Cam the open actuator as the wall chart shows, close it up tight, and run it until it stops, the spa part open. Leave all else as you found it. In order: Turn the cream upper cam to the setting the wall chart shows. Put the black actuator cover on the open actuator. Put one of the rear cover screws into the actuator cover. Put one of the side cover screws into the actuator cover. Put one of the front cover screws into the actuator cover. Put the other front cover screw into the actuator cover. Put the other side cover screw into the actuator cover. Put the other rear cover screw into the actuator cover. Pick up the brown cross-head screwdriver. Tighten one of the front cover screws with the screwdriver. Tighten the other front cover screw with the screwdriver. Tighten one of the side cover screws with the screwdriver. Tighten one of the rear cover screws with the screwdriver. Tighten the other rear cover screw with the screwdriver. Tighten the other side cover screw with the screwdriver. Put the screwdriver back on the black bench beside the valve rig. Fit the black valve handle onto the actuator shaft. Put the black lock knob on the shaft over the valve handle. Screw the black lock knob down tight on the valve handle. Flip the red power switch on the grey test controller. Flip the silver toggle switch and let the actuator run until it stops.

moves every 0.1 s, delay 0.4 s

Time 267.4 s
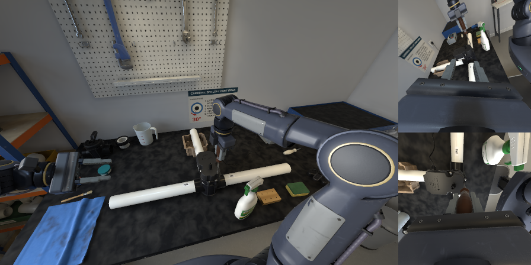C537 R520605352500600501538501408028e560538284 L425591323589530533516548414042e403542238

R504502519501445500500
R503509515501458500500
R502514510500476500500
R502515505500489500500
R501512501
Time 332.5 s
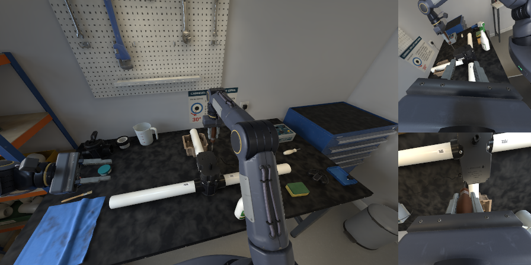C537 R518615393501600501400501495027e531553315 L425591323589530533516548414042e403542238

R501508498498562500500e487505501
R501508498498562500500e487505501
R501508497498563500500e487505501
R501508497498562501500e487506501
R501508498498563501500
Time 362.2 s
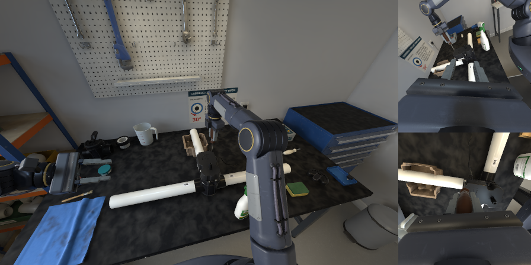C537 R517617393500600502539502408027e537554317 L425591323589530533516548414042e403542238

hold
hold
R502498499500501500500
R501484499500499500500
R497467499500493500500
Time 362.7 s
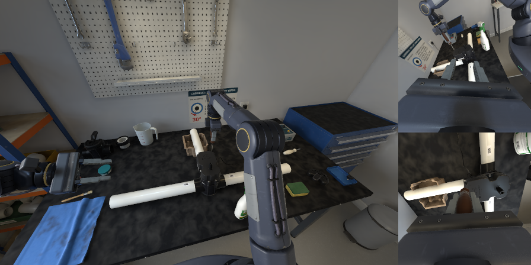C537 R517617393500600502508502400027e536554316 L425591323589530533516548414042e403542238

R493459497501485500500
R487472495500470500500
R482488494500457500500
R479499495500450499500
R477500494500447500500
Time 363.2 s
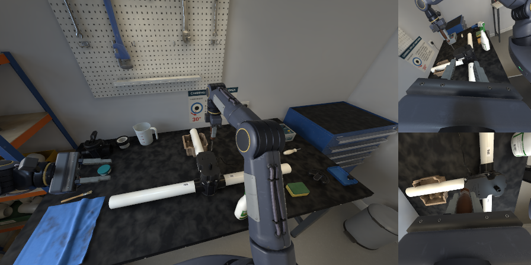C537 R517608393500600502514502401027e536553315 L425591323589530533516548414042e403542237

R478500494500448500500
R479499494500448500500e491505504
R480500494500448500500e490505504
R482503495500451500500e493505505
R487509496500466500500
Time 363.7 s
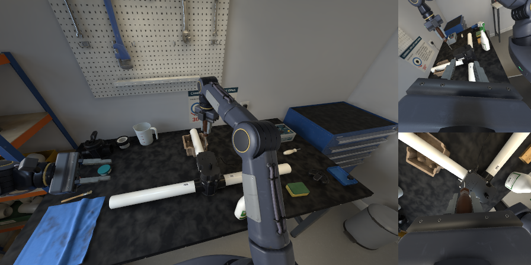C537 R505603390499600501586501449027e534555317 L425591323589530533516548414042e403542237

R491514497500482500500
R496515497500493500500
R499512498
R501507499
hold
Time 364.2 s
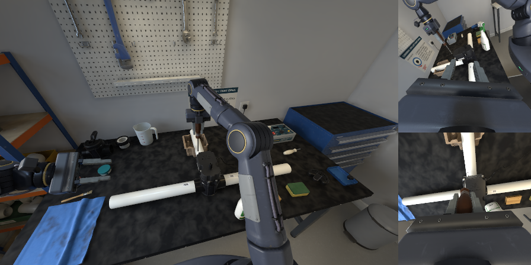C537 R497606389499600500599501516027e531556318 L425591323589530533516548414042e403542237

hold
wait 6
R502504498
R502508498499500500500
R502510499
R501510499500504500500
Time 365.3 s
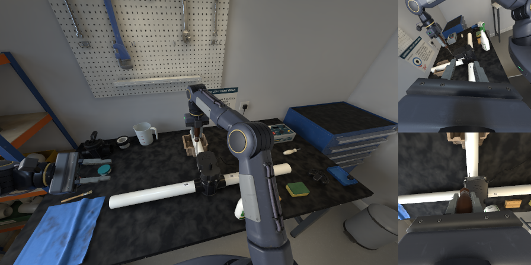C537 R496610388499600500598501519027e531556318 L425591323589530533516548414042e403542237

R501509499500524500500
R501508498500546500500
R501508499499559500500
R501508499499563500500
R501508499499562500500
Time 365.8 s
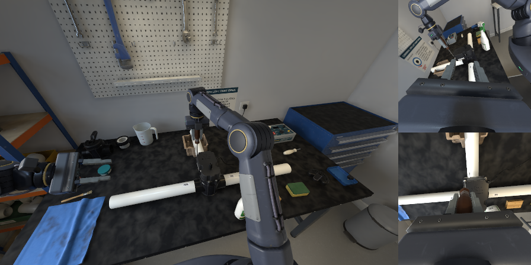C537 R496614388499600500599501517027e532556318 L425591323589530533516548414042e403542237

R502508498499562500500
R502508498499562500500
R502508498498562500500e486500496
R502508498498563500500
R501508498498563499500
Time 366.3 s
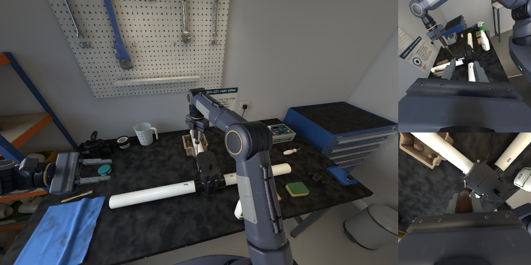C537 R496614389499600502562502422027e528555316 L425591323589530533516548414042e403542238

R501508498498562499500
R502508498499563500500
R502508498499563500500
R502508498498562500500
R502508498498563500500
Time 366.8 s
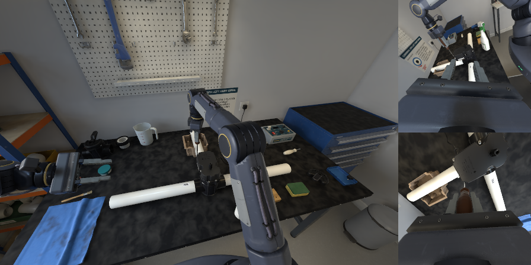C537 R496614389500600502459502409027e522554314 L425591323589530533516548414042e403542238

R502508497499562500500e483504498
R501508497499563500500e483505498
R501508498498563499500
R501508498498563500500
R502508498498562500500
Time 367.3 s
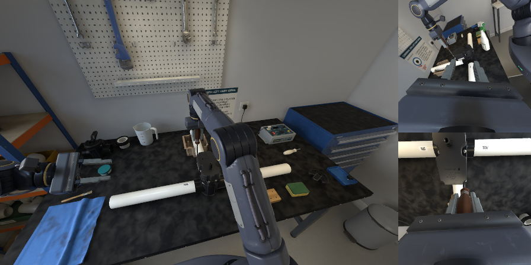C537 R497614389500600501400500496027e517555312 L425591323589530533516548414042e403542238

R501508498499562500500
R501508498498563500500
R501508498498562500500
R501508498498563500500e485508499
R501508498499562500500
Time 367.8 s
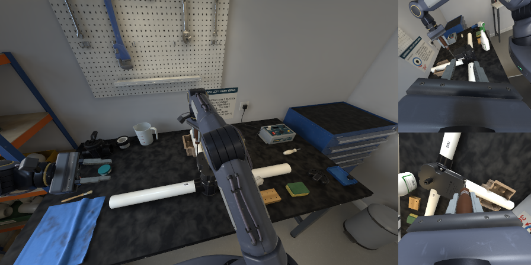C537 R497614388500600501441499581027e512556311 L425591323589530533516548414042e403542238

R501508498499562499500
R501508498498562499500
R501508499498559500500
R501508498499539500500
R501508498
